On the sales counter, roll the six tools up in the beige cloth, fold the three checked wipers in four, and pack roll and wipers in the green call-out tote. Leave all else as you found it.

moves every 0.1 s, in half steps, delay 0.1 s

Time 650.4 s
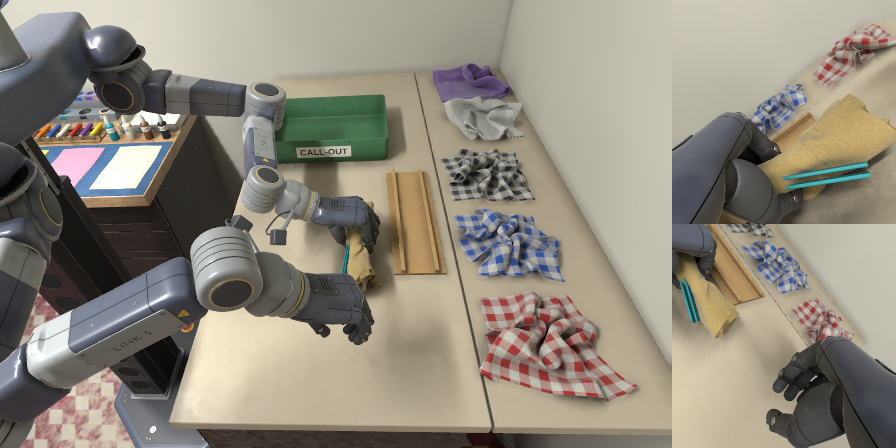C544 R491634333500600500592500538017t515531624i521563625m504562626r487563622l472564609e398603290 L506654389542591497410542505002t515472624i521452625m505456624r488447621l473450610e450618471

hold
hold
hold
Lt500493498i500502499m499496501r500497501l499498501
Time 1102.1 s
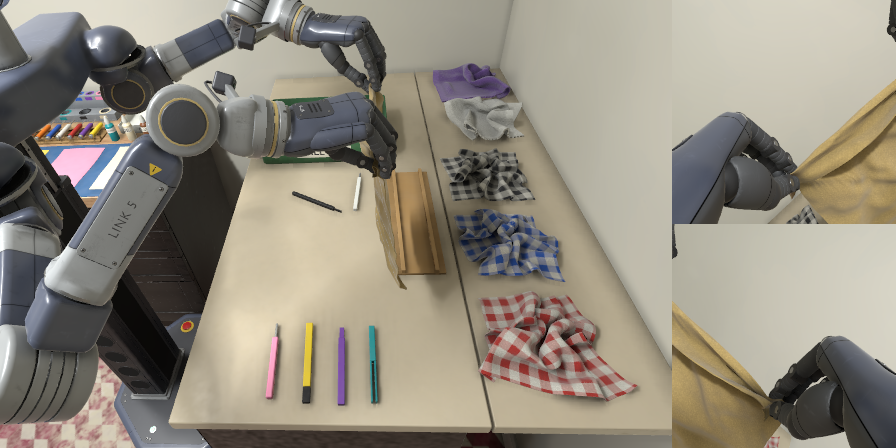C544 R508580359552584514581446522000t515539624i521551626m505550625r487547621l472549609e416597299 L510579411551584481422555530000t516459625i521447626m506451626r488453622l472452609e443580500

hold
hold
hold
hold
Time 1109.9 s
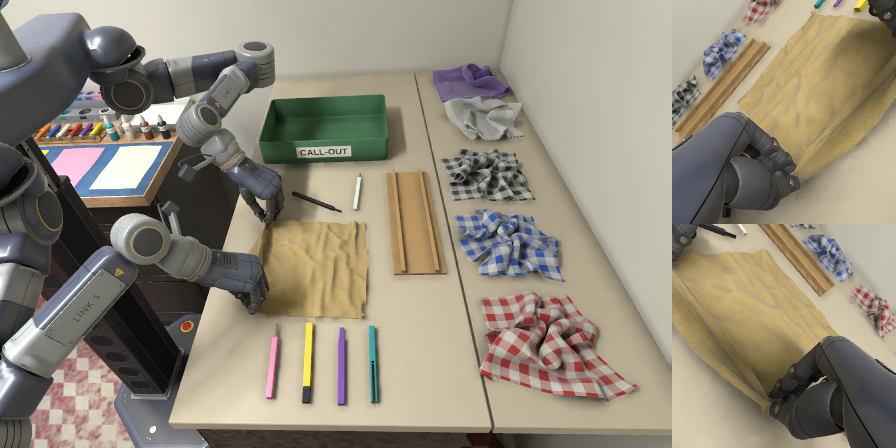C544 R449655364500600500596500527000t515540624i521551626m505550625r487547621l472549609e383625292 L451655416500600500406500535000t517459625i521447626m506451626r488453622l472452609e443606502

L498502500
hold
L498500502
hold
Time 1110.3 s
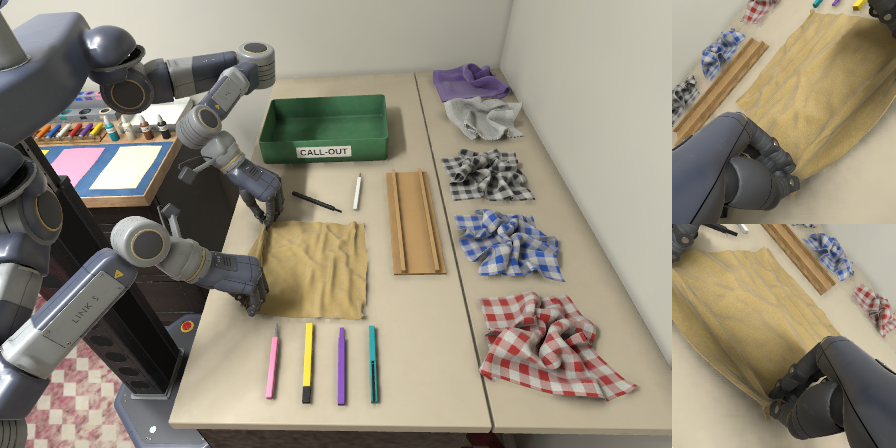C544 R449656363500600500596500527000t515540624i521551626m505550625r487547621l472549609e383624292 L451656415500600500406500535000t517459625i521447626m506451626r488453622l472452609e443606502

Rt505536480 Li498522489l500499500
Rt504526488i498487494m500497497r500505501l499505501 Lt502473486i499513493m499505495r499495501l499495501
Rt501503497i500506500m499509500r500511501l499512501 Lt500497496i500497498m498491498r499483502l499485501
Rt501487501i500516500m499518501r499519500l499520501 Lt498515500i500484501m499484500r499482500l500478501
Rt502483500i502517499m499517500r500514500l499517500 Lt498519501i499485500m500486500r500486499l501483500
Rt501481502i501515499m500512500r501508499l501511499 Lt498520502i500486500m500486501r501492498l501492499
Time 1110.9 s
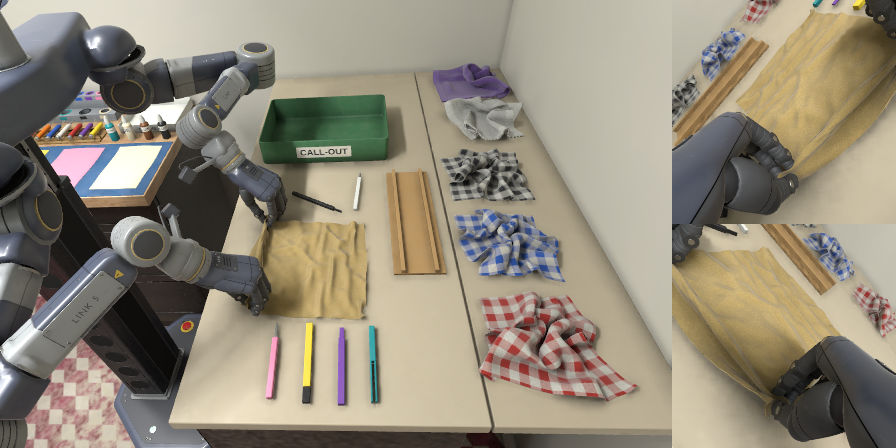C544 R449656363500600500596500527010t515536623i521560626m504562625r487561622l471564611e383624292 L451656415500600500406500535009t516463623i521438626m504440625r487437623l471434610e443606502

Rt500492501i500506500m500504500r501506500l502505499 Lt500509500i500495499m500493500r501494499l501497499
Lt500502500i500499500
Rt500501500r500504500 Li500501500
Ri500499500 Ll500499500
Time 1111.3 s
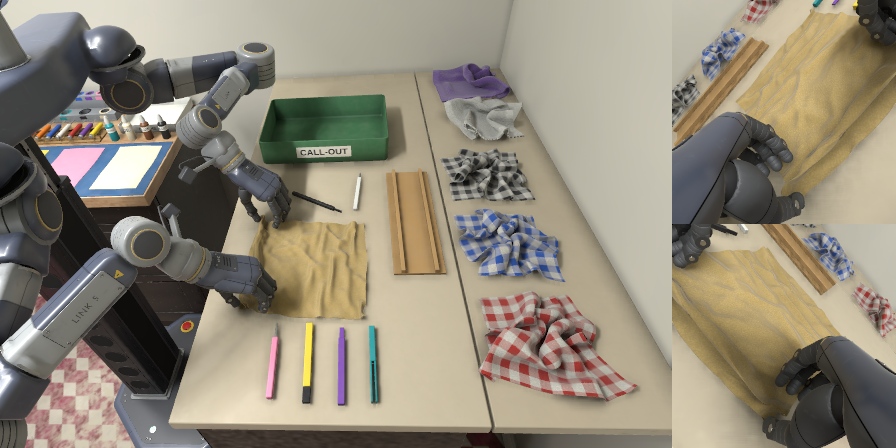C544 R449656363500600500596500527032t515523625i521570626m504570625r488569622l473571610e383624292 L451656415500600500406500535032t515477624i521430625m504431625r488430621l472429609e443606502

Li500501500
hold
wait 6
R496498496 L498498506
R496496492500502500500 L500498510
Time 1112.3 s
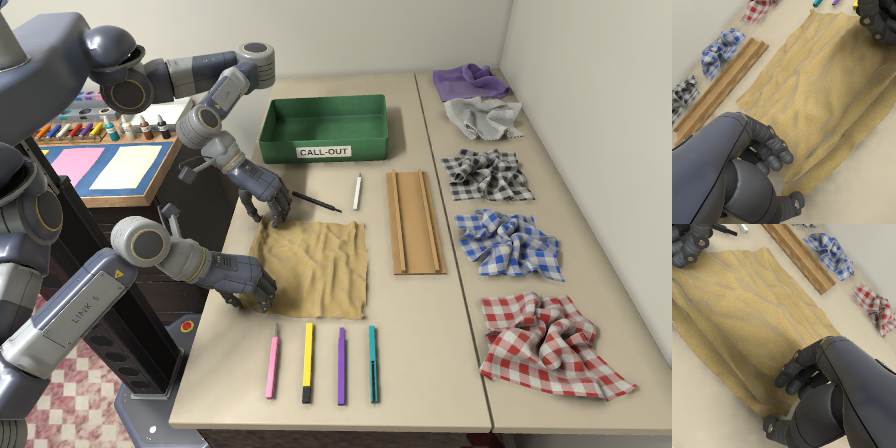C544 R449656363500600500596500527031t515524624i521569626m504569625r488570622l473572610e383624292 L451656416500600500406500535031t515476625i521431625m504430625r488430621l472428609e443606502

R499492486500504500500 L499494516500498500500
R499490480500506500500 L501492524500494500500
R501484472500508498500 L507486532500494500500
R503476464500510498500 L513480539500494500500e477484537
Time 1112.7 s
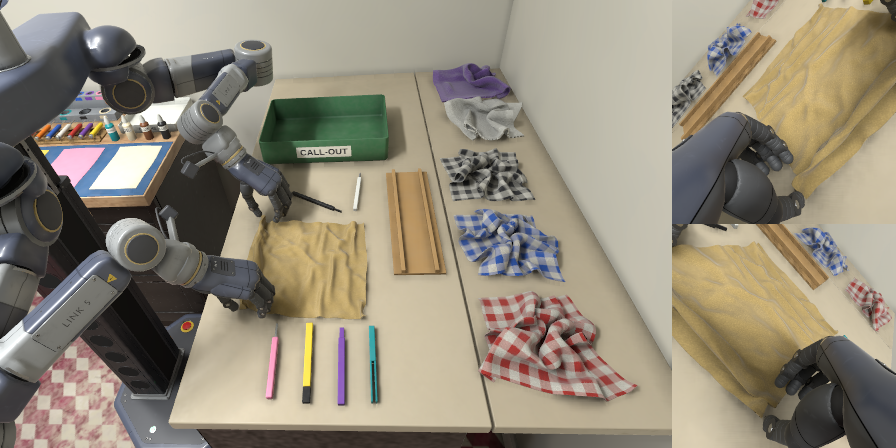C544 R449655359500600500597500523031t515524624i521569626m504569625r488570622l473572610e379623291 L452655420500600500405500532031t515476625i521431625m504430625r488430621l472428609e441606505

R508470460500510500500 L518472541500494500500e475476537
R512466458500512502500 L522466543500494500500
R516466457500512500500 L528464543500494500500
R518470455500512500500e490478496 L536468543500494500500
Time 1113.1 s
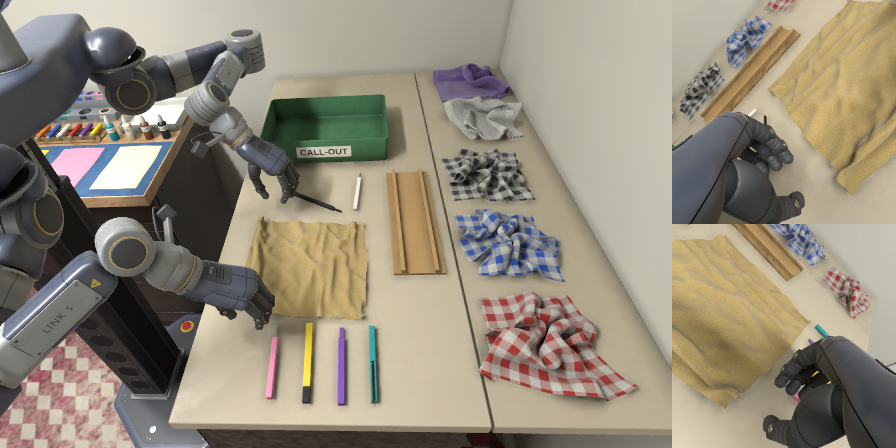C544 R451648350500600500599500515031t515524624i521569626m504569625r488570622l473572610e376620290 L456648429500600500404500528031t515476625i521431625m504430625r488430621l472428609e435602514

R520478455500512500500e492480496 L546474540500494500500
R520486457500512500500e496488498 L557480536500494500500
R522496457500514500500e496496498 L569486533500494500500
R524500457500514500500 L575492529500494500500
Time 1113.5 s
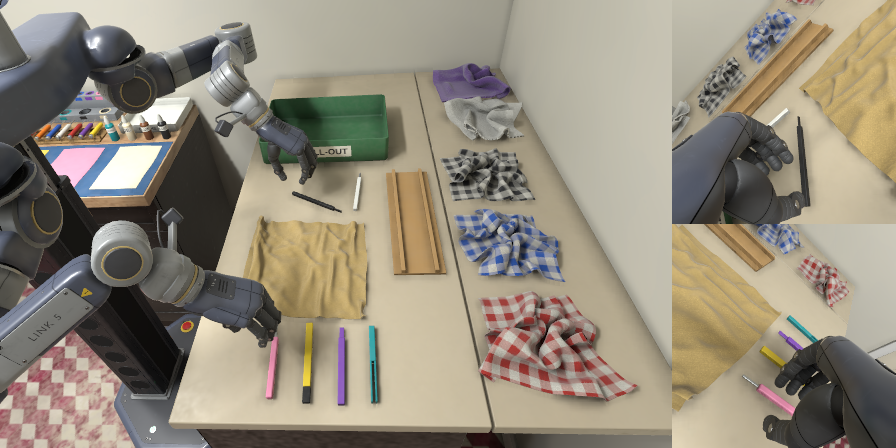C544 R456644340500600500600500505031t515524624i521569626m504569625r488570622l473572610e374617289 L468643437500600500403500523031t515476625i521431625m504430625r488430621l472428609e429599521

R520502461500510500500 L569496525500494500500
R515500469500508498500 L559496522500494498500
R511500478498508498500 L541496516
R506500488 L524498511
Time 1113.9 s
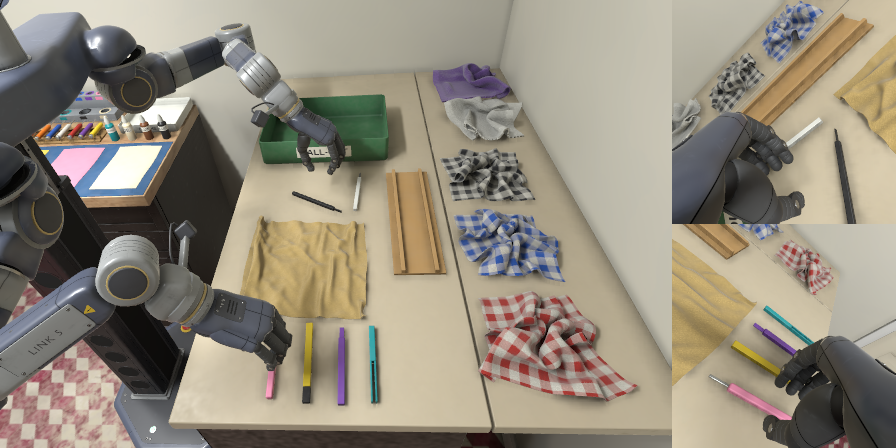C544 R461644332500600501600500497031t515524624i521569626m504569625r488570622l473572610e373617289 L483642443499600500402499519031t515476625i521431625m504430625r488430621l472428609e429600521

R502500496500502500500 L510498506500498500500
hold
R498498500 L498498500
hold
hold
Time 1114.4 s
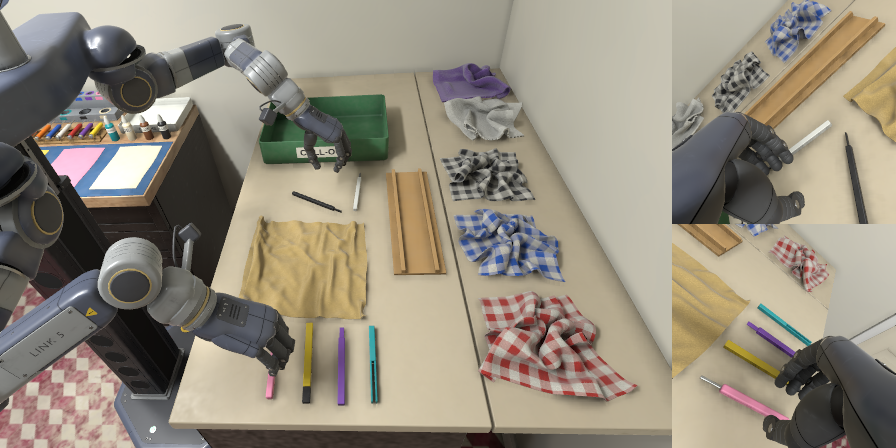C544 R462644331500600500600500496031t515524624i521569626m504569625r488570622l473572610e373617289 L485642443499600500402499518031t515476625i521431625m504430625r488430621l472428609e429600521

hold
Rt500499500i500502500m500499500
Rt499492502i499511502m500491494r500495498l500499499
Rt499479502i497524502m501478478r501479485l503486495
Rt500470500i495530499m502478463r502472467l505473481
Rt500472497i495525496m503486460r502476453l506469460
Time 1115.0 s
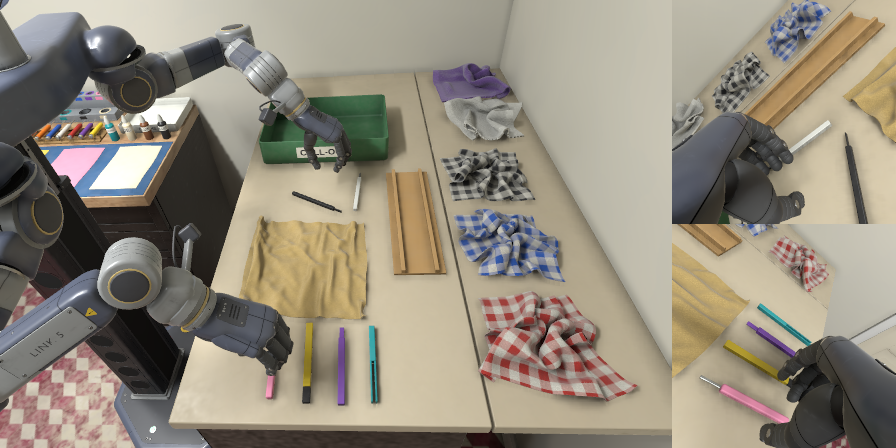C544 R462644331500600500600500496044t514511627i519587628m503553612r488556613l474563607e373617289 L485642443499600500402499518031t515476625i521431625m504430625r488430621l472428609e429600521

Rm502495473r502490460l504481459
Rm500498488r501498480l501495470
Rm500499494
Rr500500498l500501497
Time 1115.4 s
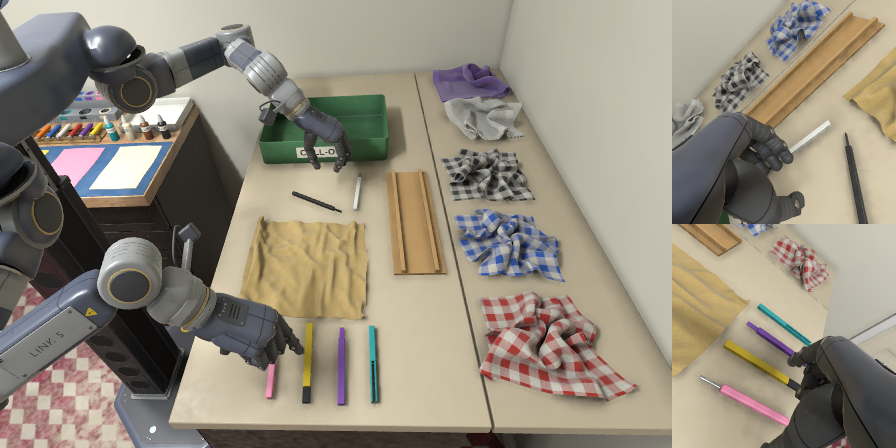C544 R462644331500600500600500496071t515488623i515604624m506544578r490539569l479539562e373617289 L485642443499600500402499518031t515476625i521431625m504430625r488430621l472428609e429600521

Rr500501497l500500498
Rt500506501i500497501l500500499
R498500502t500515501i500489501
Rt501515500i500488501
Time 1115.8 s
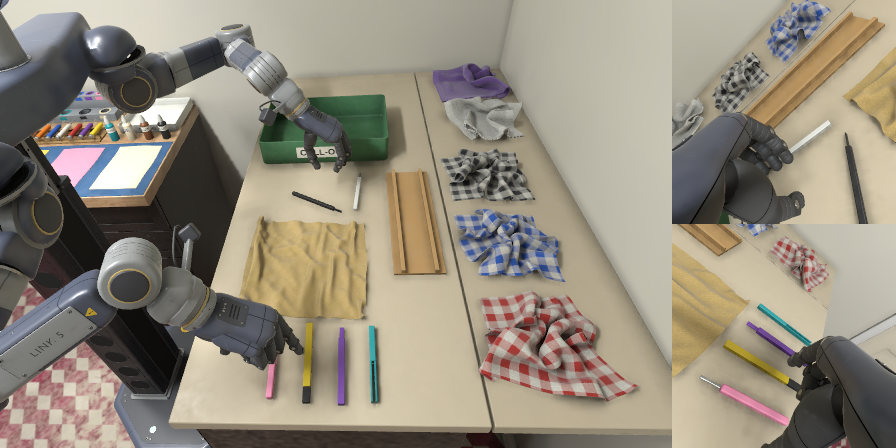C544 R462644331500600500600500496068t515491624i515603625m506544575r490540566l479539560e373617289 L485642443499600500402499518031t515476625i521431625m504430625r488430621l472428609e429600521

R498502502t500513495i500488498
R498504502500498500500t500510489i500489490
R500504504t501511484i501487483
R500504504t501510487i501489485
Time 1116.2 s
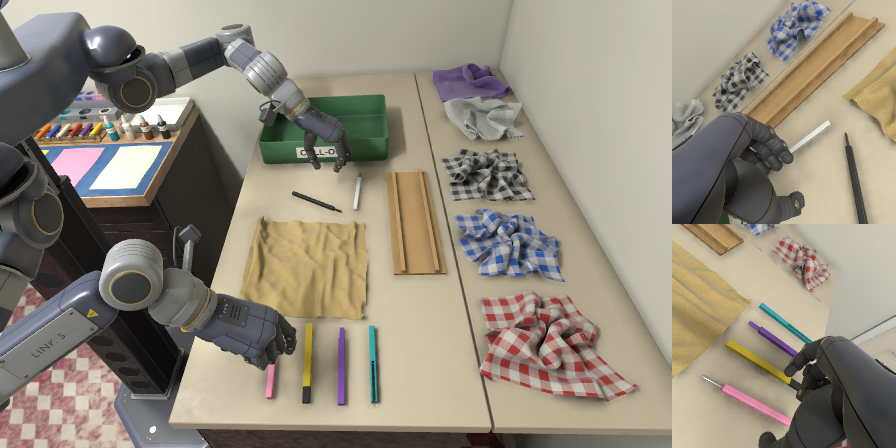C544 R462645331500600500600500496040t515509617i515584620m506544575r490540566l479539560e373618289 L485642443499600500402499518031t515476625i521431625m504430625r488430621l472428609e429600521

R500506502t501513492i501491491
R500506502500498500500t501511497i501490498
R498506504t500506499i501489500
R498506504500498500500t501506500i501495500
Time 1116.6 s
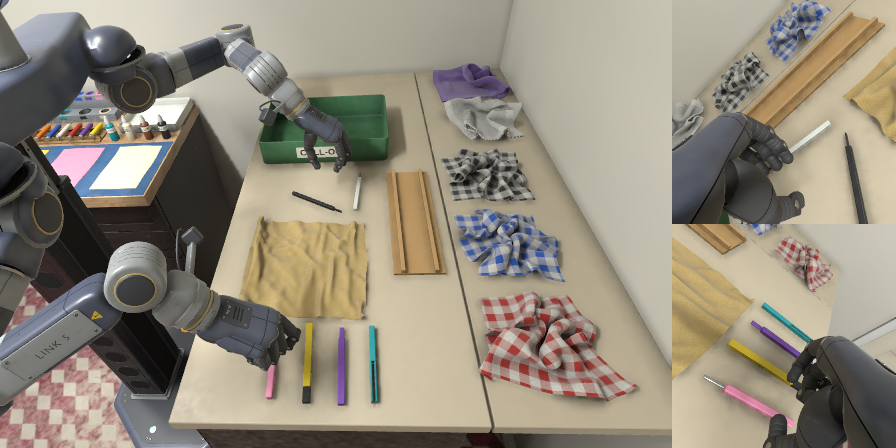C544 R462647331500600500600500497020t517523607i517571608m506544575r490540566l479539560e373618289 L485642443499600500402499518031t515476625i521431625m504430625r488430621l472428609e429600521

R500506502t500501500i500499499
R500506502t500503498i501494497m500500498r500500498l500500498
R500506504498498500500t500498500i500498500m500500499r499500500l501500500
R500506504t500501499i500499500
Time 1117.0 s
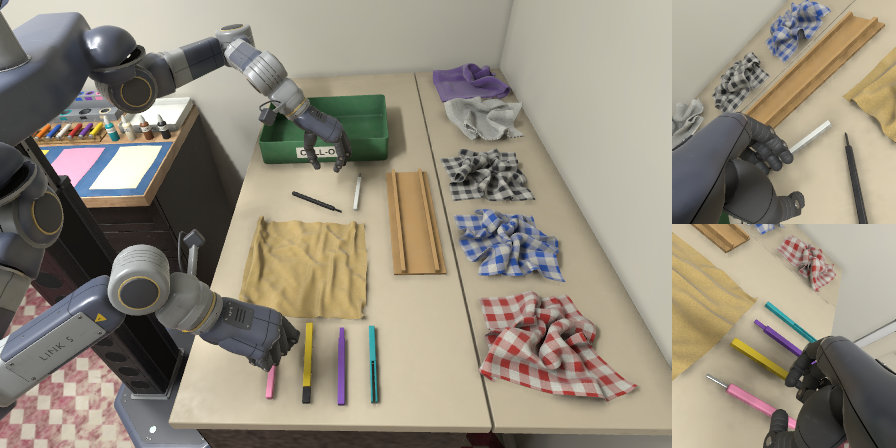C544 R463649332500600500600500499013t517527606i518564606m506544573r490540565l479539559e374619290 L485642443499600500402499518031t515476625i521431625m504430625r488430621l472428609e429600521

R500506504t501508498i501493498m500500499r500500499l500500499
R500506504t500501500i500499500m500500501r500500501l500500501
R500504502500498500500t501505498i501494498m500500499r500500498l500500499
R498504502t500497502i499505502m500500501r500500501l500500501
